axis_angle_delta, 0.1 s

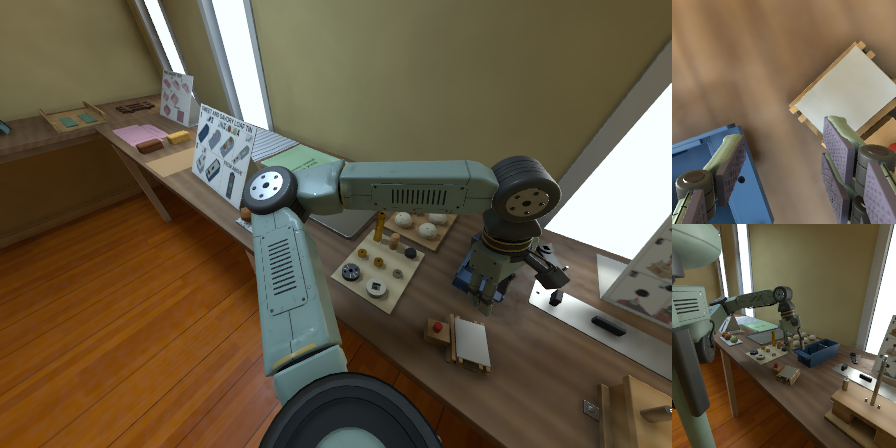R 513 -261 127, -5 -27 -96, -57 80 -19, 52. Base. Camera 238 12 533, 73 10 -68, 14 -99 0

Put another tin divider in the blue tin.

position: -1.0 0.2 -0.9; rotation: -0.51 0.38 0.77 10.3; gripper: 8.7
base: 0.0 0.0 0.0
